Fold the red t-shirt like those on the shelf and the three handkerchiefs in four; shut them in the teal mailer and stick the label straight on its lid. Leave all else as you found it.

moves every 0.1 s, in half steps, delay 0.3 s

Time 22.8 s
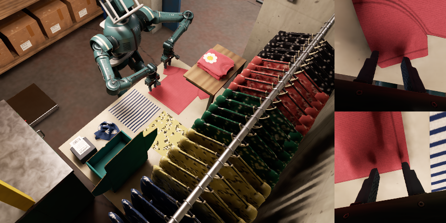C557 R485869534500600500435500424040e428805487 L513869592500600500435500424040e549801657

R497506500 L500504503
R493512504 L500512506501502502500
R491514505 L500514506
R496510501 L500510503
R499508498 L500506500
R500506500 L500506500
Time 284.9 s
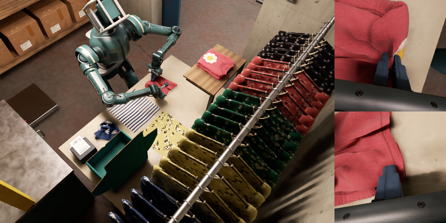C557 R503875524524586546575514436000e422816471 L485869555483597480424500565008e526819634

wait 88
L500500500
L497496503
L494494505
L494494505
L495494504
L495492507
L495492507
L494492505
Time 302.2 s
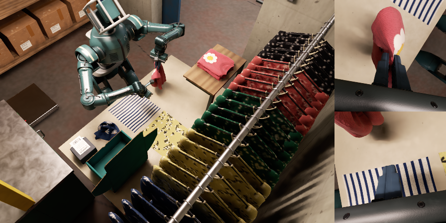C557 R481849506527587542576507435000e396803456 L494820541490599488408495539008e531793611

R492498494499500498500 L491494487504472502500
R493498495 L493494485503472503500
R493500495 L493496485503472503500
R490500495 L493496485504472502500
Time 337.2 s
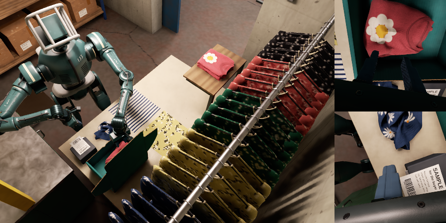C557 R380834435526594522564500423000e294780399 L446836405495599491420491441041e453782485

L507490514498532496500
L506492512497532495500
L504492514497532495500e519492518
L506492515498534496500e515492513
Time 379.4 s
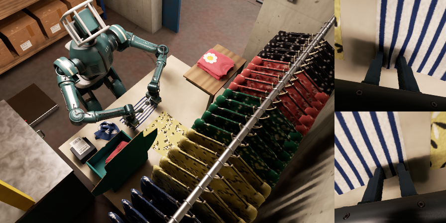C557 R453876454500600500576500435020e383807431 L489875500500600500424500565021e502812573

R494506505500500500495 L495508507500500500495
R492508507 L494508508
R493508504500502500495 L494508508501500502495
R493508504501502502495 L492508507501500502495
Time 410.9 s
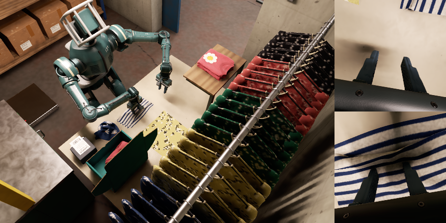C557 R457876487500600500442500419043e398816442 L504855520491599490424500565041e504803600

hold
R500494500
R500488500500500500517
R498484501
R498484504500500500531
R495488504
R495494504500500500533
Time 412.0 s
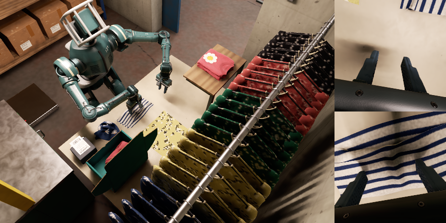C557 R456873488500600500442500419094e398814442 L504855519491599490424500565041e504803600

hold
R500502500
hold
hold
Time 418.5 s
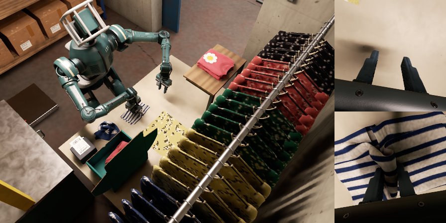C557 R455876487500600500442500418023e396816441 L504855520491599490424500565041e504803600

hold
R498508501500500500492
R498508501500500500492
R499508498500500500494
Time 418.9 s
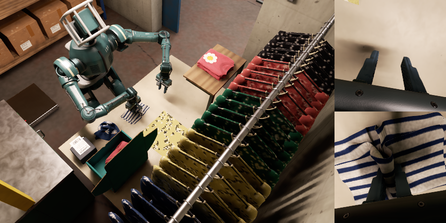C557 R455876487500600500442500418015e396816441 L504855520491599490424500565041e504803600

R499508498500500500494
R499508498501500502495
hold
R497508500500500500500
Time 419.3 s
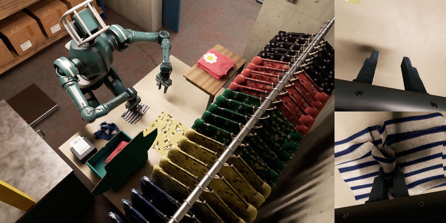C557 R455876487500600500442500418010e396816441 L504855520491599490424500565041e504803600

hold
hold
hold
R496496498
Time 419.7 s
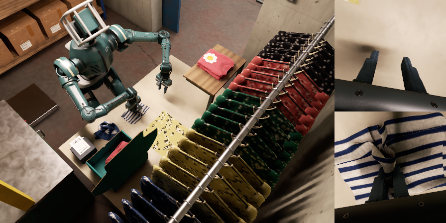C557 R455876487500600500442501418010e396816441 L504855520491599490424500565041e504803600

R496484498500498503500
R499470498
R500460500
R500456500
R500454500
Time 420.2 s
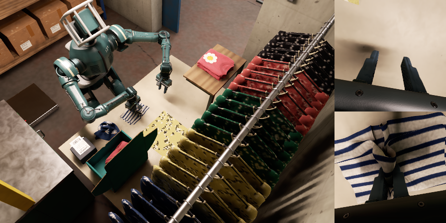C557 R454873487499600500443500418010e396815441 L504855519491599490424500565041e504803600

R500450500
R500446500
R498446501
R500444500
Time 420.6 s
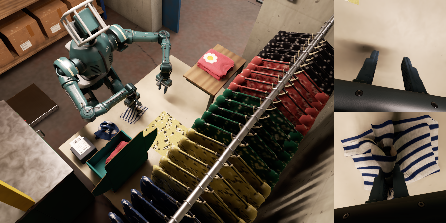C557 R454863487499600500443500418010e397810440 L504855519491599490424500565041e504803600

R500444500
R500444500
R500448500e507464499
R498458501e502458496
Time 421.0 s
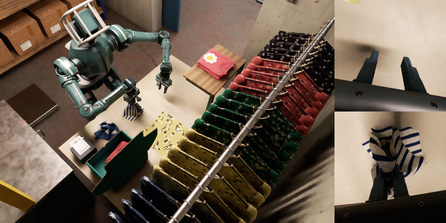C557 R455850487499600501443500418010e398805439 L504855520491599490424500565041e504803600

R498476501
R499492498
hold
hold
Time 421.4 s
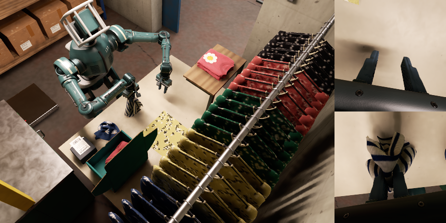C557 R454841487499600500443500418010e399797439 L504855519491599490424500565041e504803600

hold
hold
hold
hold
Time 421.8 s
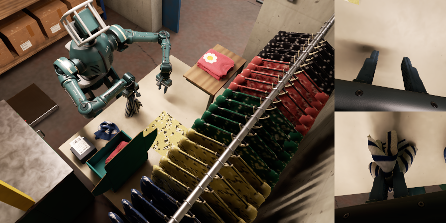C557 R454841487499600501443500418010e399797439 L504855520491599490424500565041e504803600

hold
hold
hold
hold
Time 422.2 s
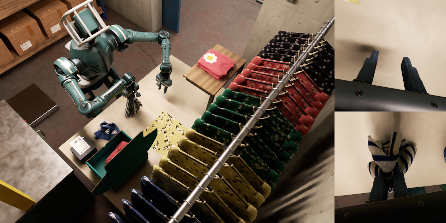C557 R454841487499600501443500418010e399797439 L504855520491599490424500565041e504803600

hold
hold
R500502500499488498500 L493502501497500503520
R500504500499474498500 L486504502494500505500
R500504500500470500500 L483504502494500505500
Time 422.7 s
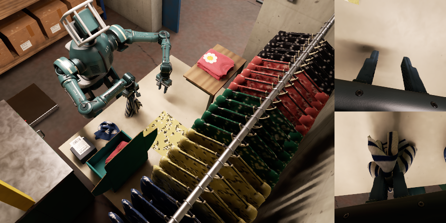C557 R454841487499600501443500418010e399797439 L504855520491599490424500565041e504803600

R500504500500470500500 L484502500494500505500
R500504500500472500500 L484502500492500507500
R498504501500472500500 L483504502492500507500
R500504500498470501500 L483504502494500505500
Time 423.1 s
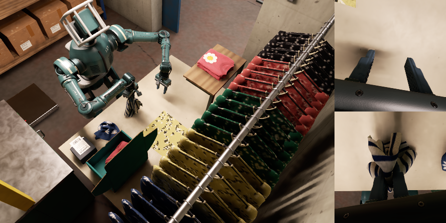C557 R454842487500600500459500409010e399798439 L501856520488598486424500565061e503804603

R500504500498470501500 L483504502494500505500
R500502500499470498500 L484504500494500505500
R498502501499470498500 L484502500494500505500
R497504500500472500500 L483502502494500505500
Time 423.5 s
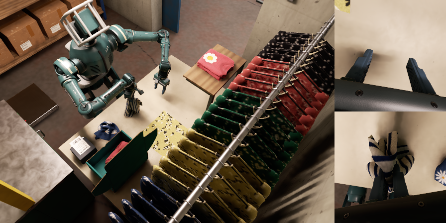C557 R454843487499600500480500402010e399798439 L498856520484597481424500565061e503805606

R500504500500472500500 L483504502494500505500
R500504500500470500500 L484504500494500505500
R498504501500470500500 L484504500494500505500
R498506501500472500500 L483504499494500505500
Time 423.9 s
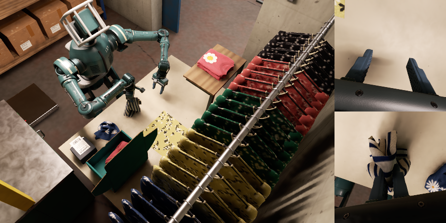C557 R454843487500600500502500400010e398799438 L494857520480595477424500565061e502806609

R498506501500472500500 L482504497494500505500
R498506501500470500500 L482504497494500505500
R498504501500470500500e499494498 L483504496494500505500
R498504501498470501500 L482504494494500505500
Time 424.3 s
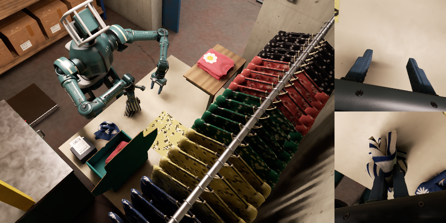C557 R454844487500600500525500403010e398799438 L491858520476593472424500565061e501807611

R498506501498472501500 L480502496494500505500
R498506501500472500500 L482502497495500504500
R498506501500470500500 L483504496495500504500
R500506500500470500500 L482504494494500505500
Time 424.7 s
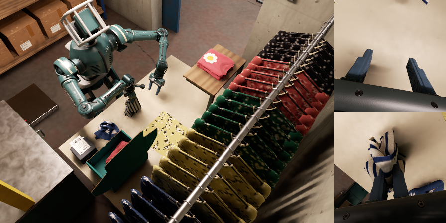C557 R453846488500600499546500411010e398799438 L486859519473591468424500565061e500808612

R498506501500472500500 L480504496494500505500
R498504501500472500500 L483504496494500505500
R498504501500472500500 L485504497494500505500
R500504500500482500500 L490502498
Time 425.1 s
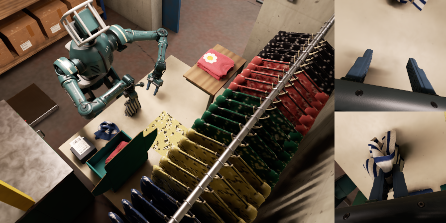C557 R453847488500600500565500424010e398799438 L483859518470588464424500565061e500809613

hold
hold
hold
hold
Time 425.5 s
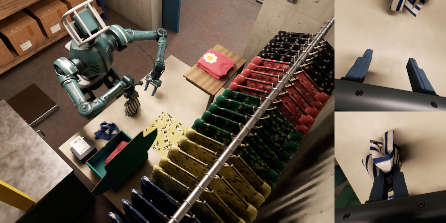C557 R453848488500600500576500435010e398800438 L480860518467586462424500565061e499810614

hold
hold
hold
hold
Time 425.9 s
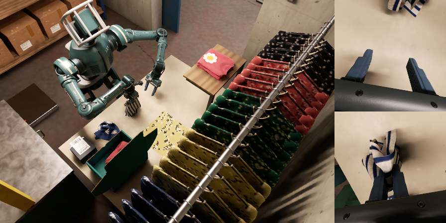C557 R453848488500600500576500435010e398800438 L480860518467586462424500565061e499810614

hold
hold
hold
hold
hold
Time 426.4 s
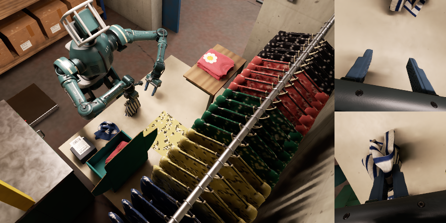C557 R453848488500600500576500435010e398800438 L480860518467586462424500565061e499810614

hold
R500484500 L490486498492500507480
R500470500503500497500 L483470496486500512500
R498464501 L482466497483500514500
R497466500503500497500 L480466496482500516484e493488522
R500464500503500497500 L480466496482500516500
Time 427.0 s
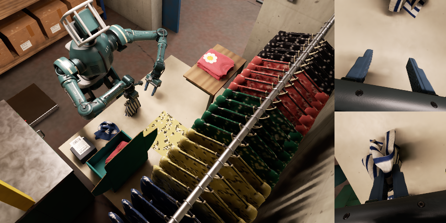C557 R453845488501600500576500435010e397798438 L479858517465584458424500565051e499809616

R498466501503502497500 L480466496483500514500
R500468500503502497500 L481470493483502514500
R500470500503500497500 L482470492482502516500
R500472500503500497500 L482472492482500516500
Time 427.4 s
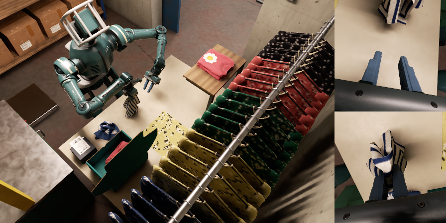C557 R453838488503600503576500435010e397795437 L475850516456573448424500565031e497807621

R498474501 L482472492483500514500
R498474501502500499500 L483472493483500514500
R500472500503500497500 L483472493482500516500
R500472500503500497500 L482472494482500516500
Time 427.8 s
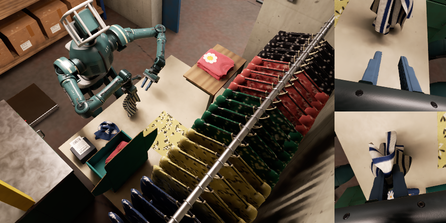C557 R453831488505600505576500435010e396793437 L470844515448560439424500565031e495808624

R500474500 L483474493485500513500
R500484500502500499500e495486497 L490484495491500508500
hold
hold
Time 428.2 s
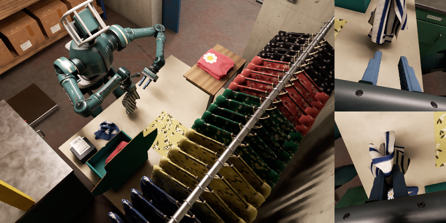C557 R453825488507600507576499435010e396790437 L467837513442546432424500565031e494809626

R500500500 L500500500
hold
hold
hold
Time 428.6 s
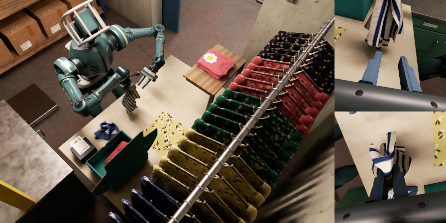C557 R453824488507599507576499435010e395789436 L466836513441543431424500565031e494809626

hold
hold
hold
hold
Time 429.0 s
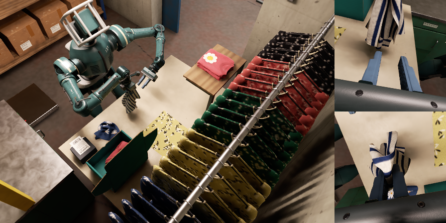C557 R453824488507599507576499435010e395789436 L466836513441543431424500565031e494809626

hold
hold
hold
hold
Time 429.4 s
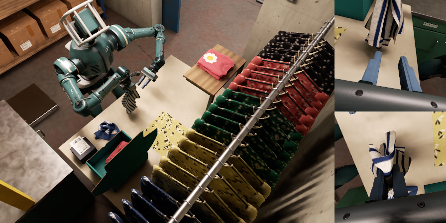C557 R453824488507599507576499435010e395789436 L466836513441543431424500565031e494809626

hold
hold
L489502491498500501492
L479504481
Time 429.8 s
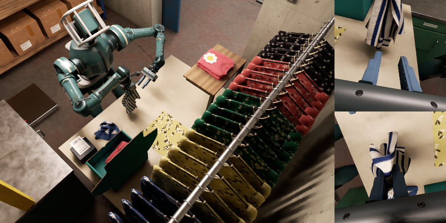C557 R453824488507599507576499435010e395789436 L466836513441543431424500565031e494809626

L475506477
L476506478
L477504480
L477504480
